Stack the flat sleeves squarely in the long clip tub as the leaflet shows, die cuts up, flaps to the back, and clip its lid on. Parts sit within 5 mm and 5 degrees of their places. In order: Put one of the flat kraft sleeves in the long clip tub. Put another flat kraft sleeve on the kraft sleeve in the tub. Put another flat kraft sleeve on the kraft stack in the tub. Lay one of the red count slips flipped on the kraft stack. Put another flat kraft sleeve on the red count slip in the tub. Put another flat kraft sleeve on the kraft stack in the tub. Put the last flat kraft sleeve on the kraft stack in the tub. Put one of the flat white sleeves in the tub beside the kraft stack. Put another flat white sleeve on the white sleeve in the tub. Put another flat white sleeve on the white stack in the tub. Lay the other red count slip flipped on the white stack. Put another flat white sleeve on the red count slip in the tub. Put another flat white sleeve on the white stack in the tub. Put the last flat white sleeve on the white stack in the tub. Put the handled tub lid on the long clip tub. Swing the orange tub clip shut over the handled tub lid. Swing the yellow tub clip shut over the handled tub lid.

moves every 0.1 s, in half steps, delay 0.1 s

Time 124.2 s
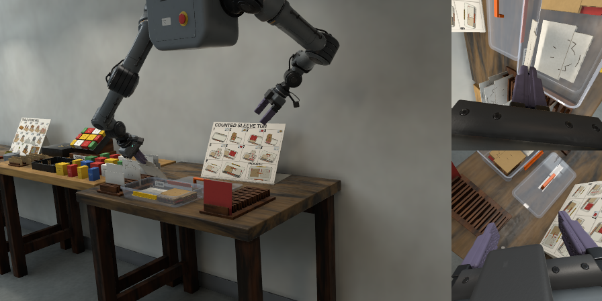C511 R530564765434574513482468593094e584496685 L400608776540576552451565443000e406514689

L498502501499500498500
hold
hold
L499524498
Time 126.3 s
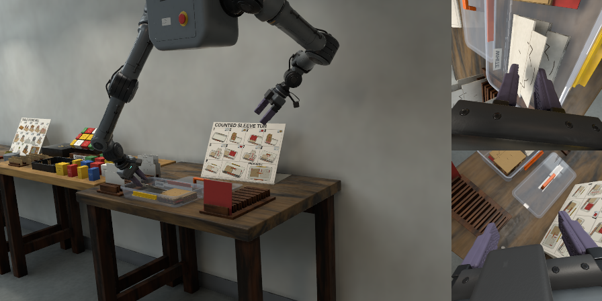C511 R530564765434574513482468593094e584496685 L396631772539577550452564440026e402520702

L493538494472500523500
L497534499468500524500
L499524498468500524500
L495494493480498516500
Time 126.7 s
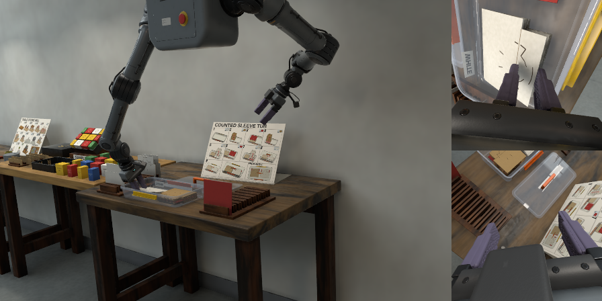C511 R530564765434574513482468593094e584496685 L395639770525591532443541429026e404521704

L491470488
L490476491e477478479
L497492499e454474496
L501498502e444472506
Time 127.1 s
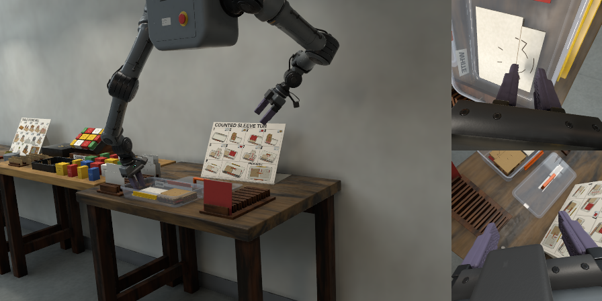C511 R530564765434574512482468593094e584496685 L394635769521594527442534426026e403519700

Le444470510
Le446470516
Le446470520
Le448470526
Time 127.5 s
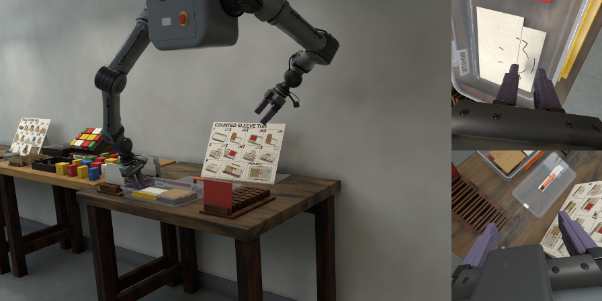C511 R530564765434574513483468593094e584496685 L394635769521594527442534426026e391513702

Le450470531
Le453470534
Le456472537
Le458474543
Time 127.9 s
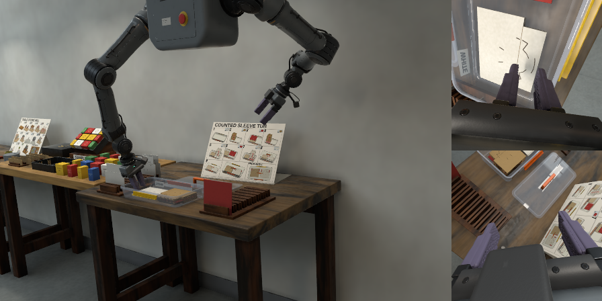C511 R530564765434574513483468593094e584496685 L394635769521594527442534426026e380506709

Le462474548
Le467476550
L500500500e473480553
Le475482554
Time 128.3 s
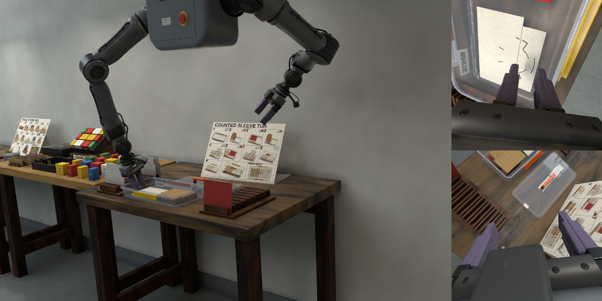C511 R530564765434574513483468593094e584496685 L394635769521594527442534426026e372501719

Le478482557
Le484484559
L502500499e490488559
Le494490558
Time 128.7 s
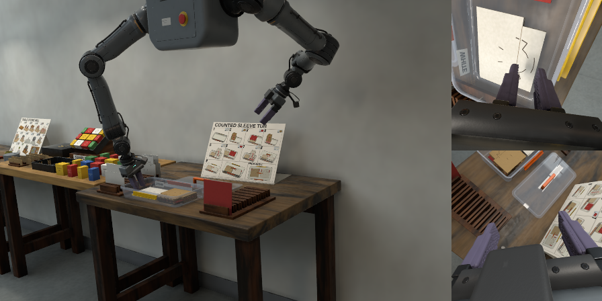C511 R530564765434574513483468593094e584496685 L394635769521594527442534426026e367497731

Le498492558
Le502494559
L502496499499502503496e502492552
L517478487495500504500e492478541
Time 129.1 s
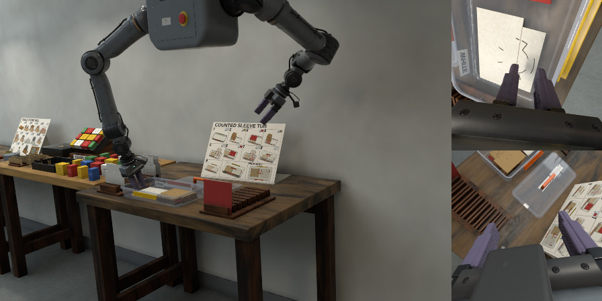C511 R530564765434574513482468593094e584496685 L394635769521594527442534426026e367495744

L536462472490500508500e487466535
L565458446488500509506e492476524
L591460430488500509500e496490508
L606460418488498509500e500506487
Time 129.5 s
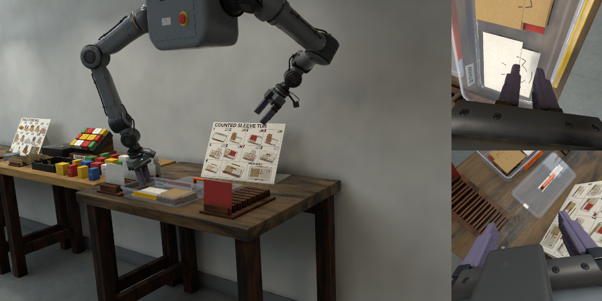C511 R530564765434574513482468593094e584496685 L405627760516597520440526424022e365489752

L610458417488498509500e506520475
L610460417488500509500e513532465
L611460419488500509500e520542456
L610460417490500508500e529552451
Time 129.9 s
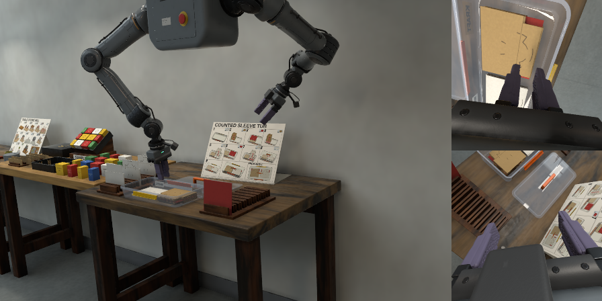C511 R530564765434574513482468593094e584496685 L429618742509599512439514422022e366493747

L610462417490500508500e538562448
L610466417488500509500e554570450
L610470417488500509500e571578461
L610482417488498509500e591584475
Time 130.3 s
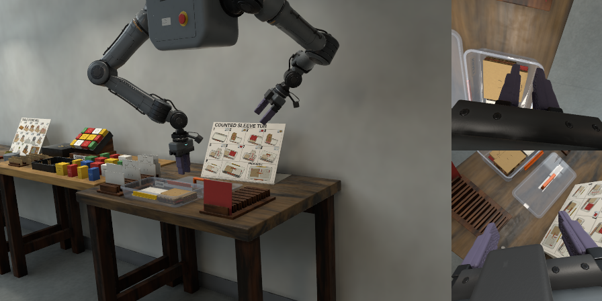C511 R530564765434574512482468593094e584496685 L453609723502600503439504421022e375507736

L608494418488498509500e606584482
L607498420488500509500e613574482
L596500426490500508500
L570500447493500505500
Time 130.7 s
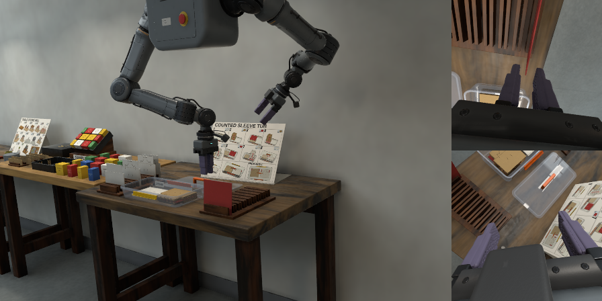C511 R530564765434574512482468593094e584496685 L477608705496600495440493421022e397524732

L541500468495500504500
L516500486
hold
hold
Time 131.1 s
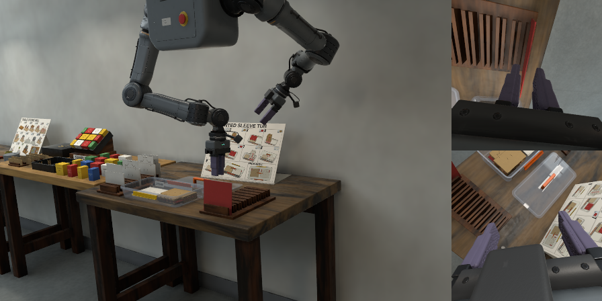C511 R530564765434574513482468593094e584496685 L485608699493599492440490421022e409530728

hold
hold
L500504500
L500518500
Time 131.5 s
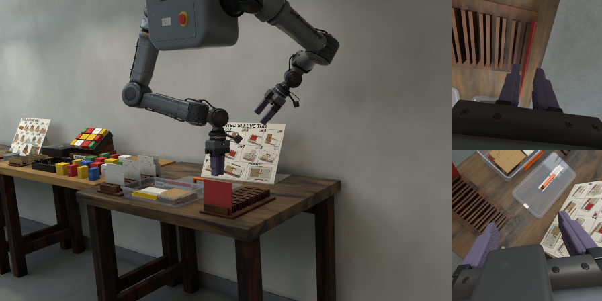C511 R530564765434574513482468593094e584496685 L485608699493599492440490421022e409530728

L499534498497500499500
L499540496
L496536495
L497520499
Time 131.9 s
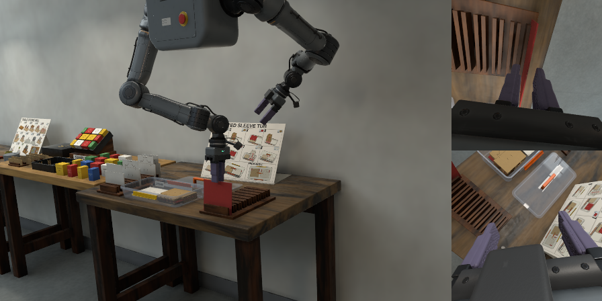C511 R530564765434574512482468593094e584496685 L484615698493599491440489421022e408528720

hold
hold
L500500500500500500478
L500500500
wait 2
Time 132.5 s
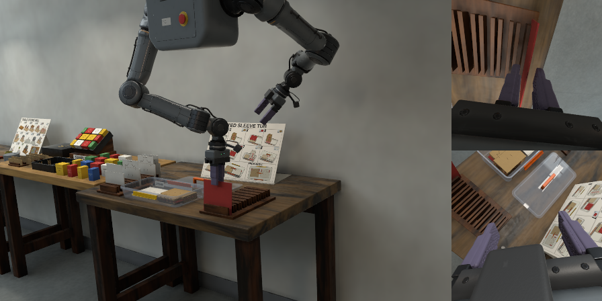C511 R530564765434574513482468593094e584496685 L484617698494599491440489421022e408528718

hold
hold
hold
hold
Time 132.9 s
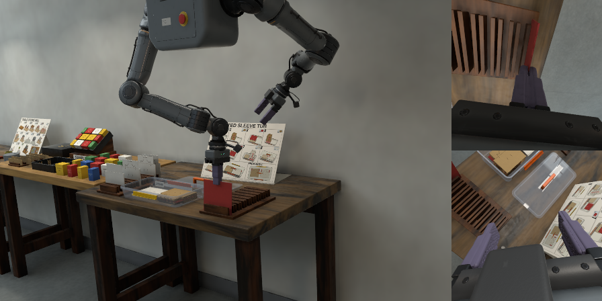C511 R530564765434574513482468593094e584496685 L484617698494599491440489421001e408528718

L503476503
L503452508
L490432519
L471424532
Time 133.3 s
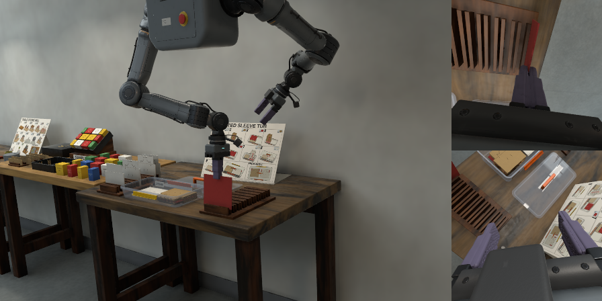C511 R530564765434574513483468593094e584496685 L484610699494599491440489421001e408528722

L438448553
L414480568
L403496568e393430452
L410500567
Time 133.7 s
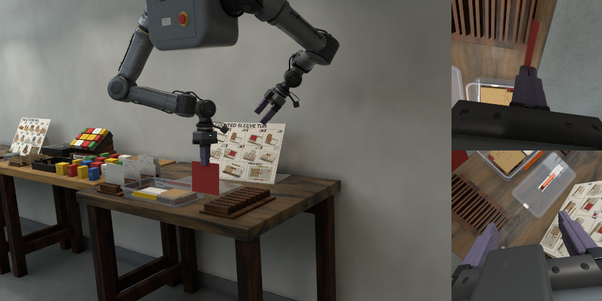C511 R529564765434574513483468593094e584496685 L470600712494599490440489421001e395523731

L413502570502500499500
L412502567e460416374
L410502567e494428374
L408500574504500499500e536444365
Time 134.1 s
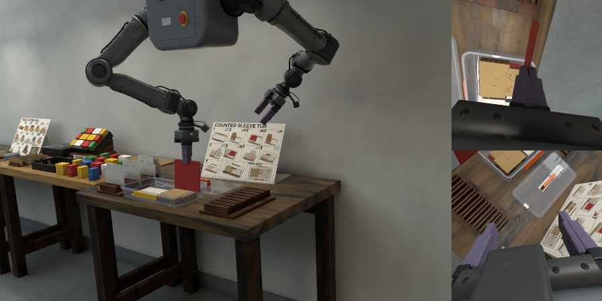C511 R530564765434574513483468593094e584496685 L451600726494599491440489421001e380505707

L405500573506500498500e573468373
L399500578512500493500e573482409
L396500587524500483500e544490452
L395502592533502475500e500486487
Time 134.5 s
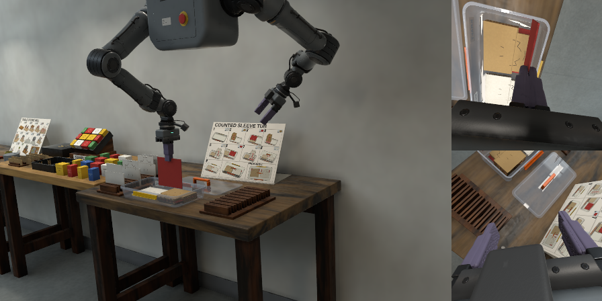C511 R530564765434574513483468593094e584496685 L430600744499600498440498420001e392497681

L398506593538502471500e473484508
L401510596541502468500e490504512
L409514595545502466500e504528522
L433524578543500467500e513544529
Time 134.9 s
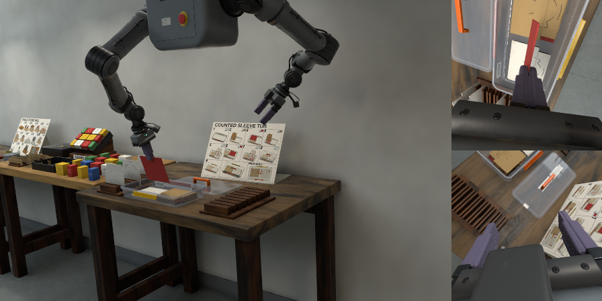C511 R529564765434574513483468593094e584496685 L408602764522594527442535426001e391496681

L454532562542500470500e516550537
L483530540534500477500
L497522520522500485500
L503512508510500492500
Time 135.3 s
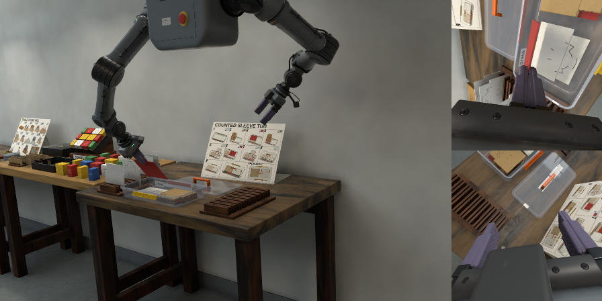C511 R530564765434574513483468593094e584496685 L400608776540577550452564440001e393505688

hold
hold
hold
L497524499
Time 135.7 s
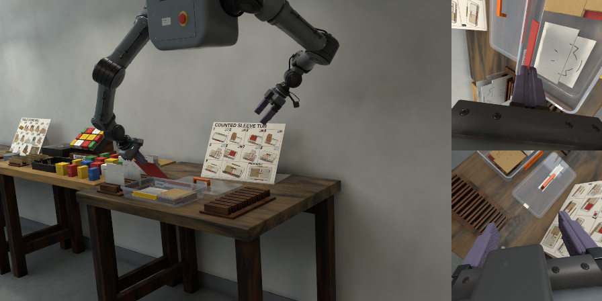C511 R530564765434574513482468593094e584496685 L400609776542574552454567442001e393506690

L497546499
L497550499
L496548500
L497536499501500502500
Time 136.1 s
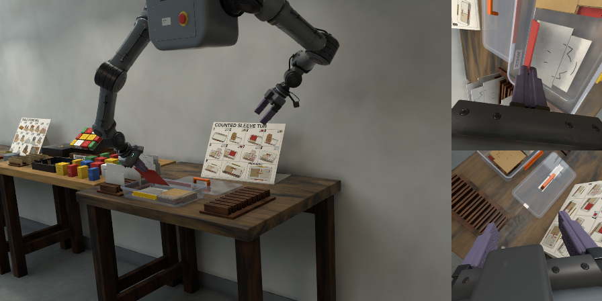C511 R530564765434574513482468593094e584496685 L399618776542574552454567442001e394510694

L500522500501500502525
hold
L498502501
hold
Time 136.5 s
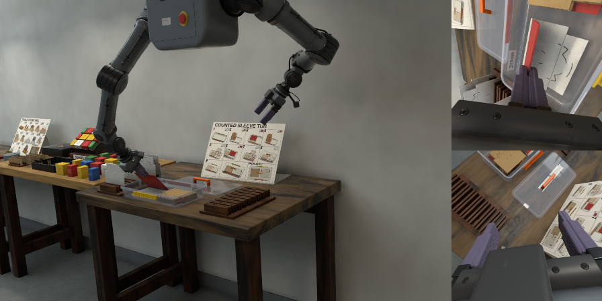C511 R530564765434574513482468593094e584496685 L399622776541574552454567442010e394512698

L500500500
hold
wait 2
L491522486
L480542475
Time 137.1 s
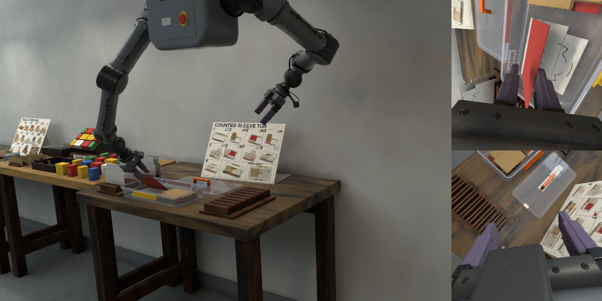C511 R530564765434574513482468593094e584496685 L399622776541575552453567442026e394512698

L480546475493500505500
L485544482486500509500
L491542488478500516500
L495538493470500524500
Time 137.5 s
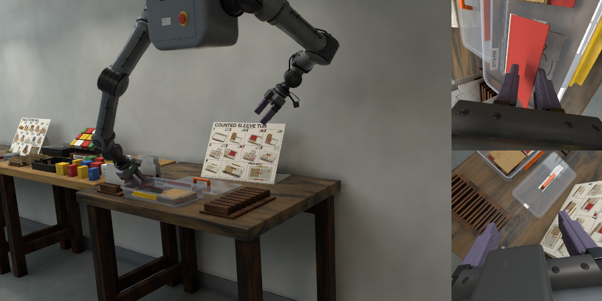C511 R530564765434574513482468593094e584496685 L395632771539578549451562439026e393515703

L499534498467500527500
L497524499470500524500
L495496493482500515500
L490462491492500507496
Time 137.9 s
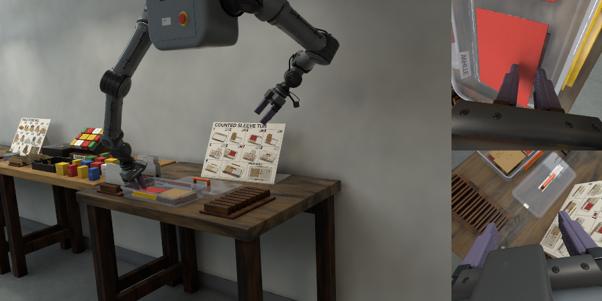C511 R530564765434574513482468593094e584496685 L395639770524593529442538428026e395517705

L480432503490498508500
L467412527483498513500
L447404558481500513500
L424410577480500514500
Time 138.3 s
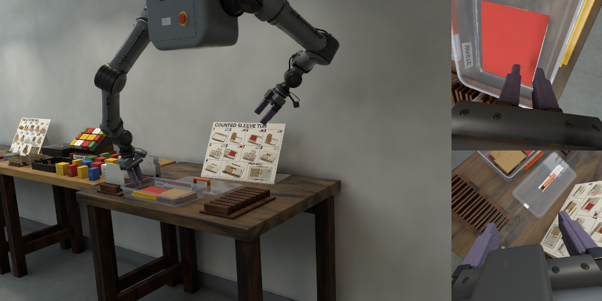C511 R530564765434574512482468593094e584496685 L390626771516597521441526424022e391511700

L411426588480498516500
L409442593480498516500
L411466593480498514500
L417486586481500513500
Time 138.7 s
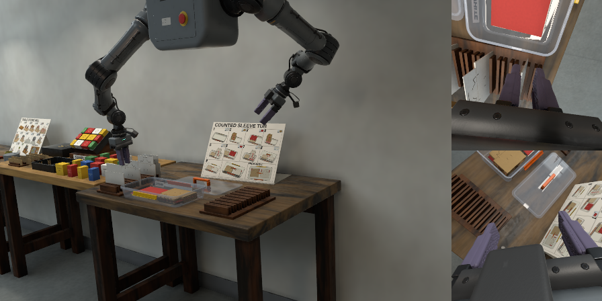C511 R530564765434574513483468593094e584496685 L372609789504600506439508421022e378507718

L438496563486500509500
L461498538490498508500
L482500515
hold
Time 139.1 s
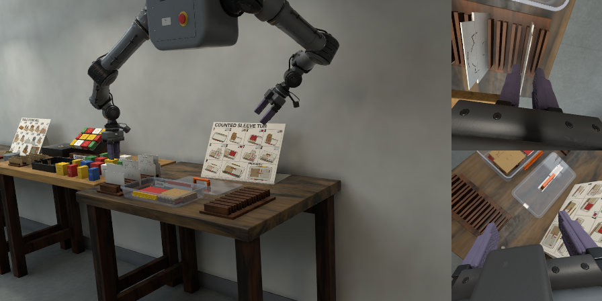C511 R530564765434574513483468593094e584496685 L358607804496600496440494420022e374506741

L500502500
hold
hold
L500520500500502500500
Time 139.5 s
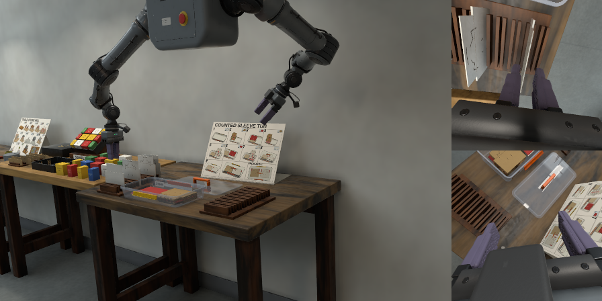C511 R530564765434574513483468593094e584496685 L357607804496600495440493420022e374505742

L499540498
L499542498
L497536499
L498520501
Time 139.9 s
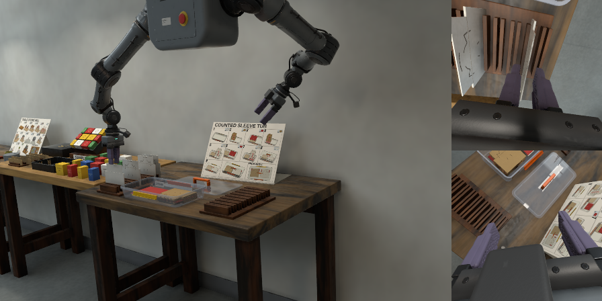C511 R530564765434574513482468593094e584496685 L357614804496600495439493421022e376507745

L500506500
hold
L500500500500500500478
L500500500
hold
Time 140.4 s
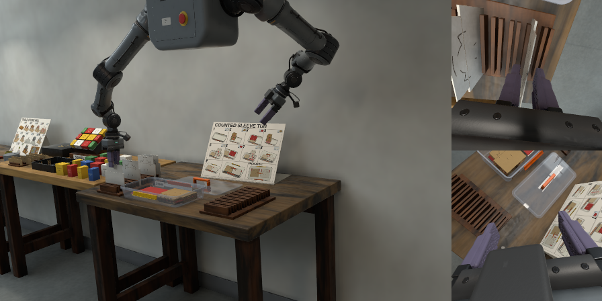C511 R530564765434574513482468593094e584496685 L357617804496600495439493421022e377508746

hold
hold
hold
hold
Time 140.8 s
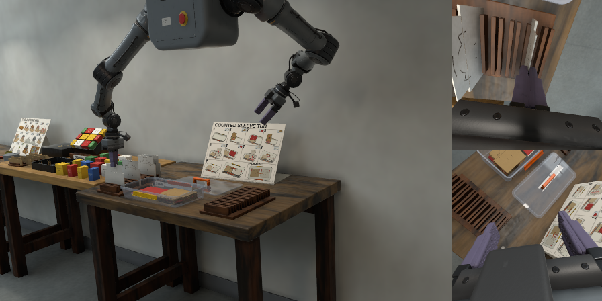C511 R530564765434574513482468593094e584496685 L357617804496600495439494421000e377508746

hold
L502476499
L504452500
L517432494501500497500
L537424480502500495500
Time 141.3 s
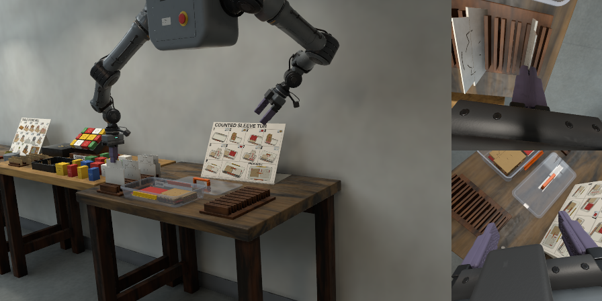C511 R530564765434574513483468593094e584496685 L358610804496600495439494421000e375507743

L564450455513502489500
L590482433523502481500
L606504418531500474500
L610510421540500468500
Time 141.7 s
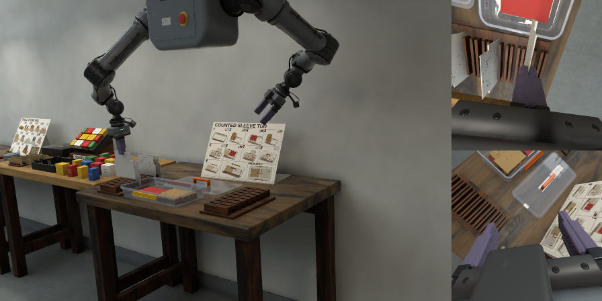C511 R530564765434574512482468593094e584496686 L374601793506600508439510422000e376506722

L606514425543502467500
L597518434543502467500
L573526456541502468500
L547532476538500471500
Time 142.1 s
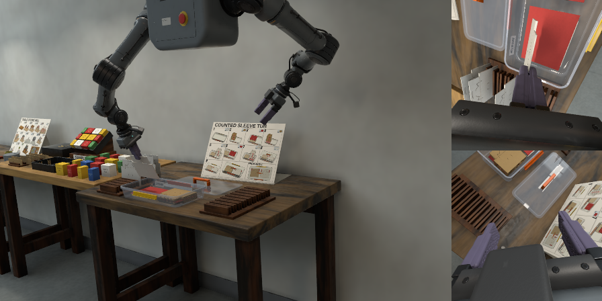C511 R530564765434574512482468593094e584496685 L396604777530588537445547431000e393507692

L523530494528500477500
L509522501518500485500
L500510504
L500504500502500499500
